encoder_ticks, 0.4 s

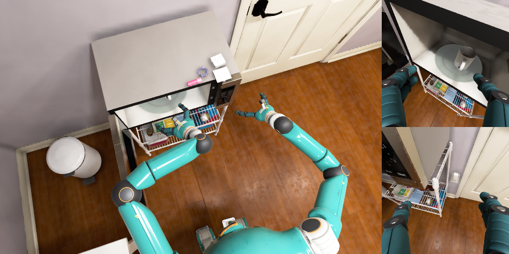R joints 50 60 -18 104 -137 59 -68, 654 -298 71, 74 16 -66, 27 -96 7, 126, tips 0 -75 146, 12 74 147, -12 74 147. L joints 120 45 -84 98 -135 95 21, 659 99 222, 76 32 -57, 46 -88 12, 109, tips 0 64 146, 12 -62 147, -12 -62 147. Torso joints 396. Camera 308 122 1198, 28 -9 -96, -31 -95 0
2614,2728,1848,3229,495,2720,1269,126,0,-75,146,12,74,147,-12,74,147,3412,2558,1093,3163,517,3129,2284,109,0,64,146,12,-62,147,-12,-62,147,396

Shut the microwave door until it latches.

2615,2728,1848,3229,494,2721,1270,126,0,-75,146,12,74,147,-12,74,147,3448,2701,1194,3265,657,3172,2295,116,0,69,146,12,-68,147,-12,-68,147,396
